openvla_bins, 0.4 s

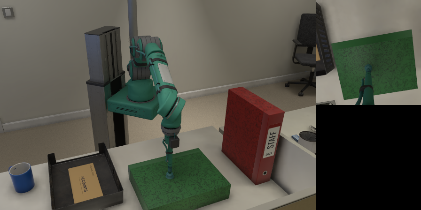R 46 280 1115, 0 89 45, 93 -16 32, 0. Camera 824, -1 -89 -45

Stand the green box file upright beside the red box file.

129 114 122 127 139 133 0
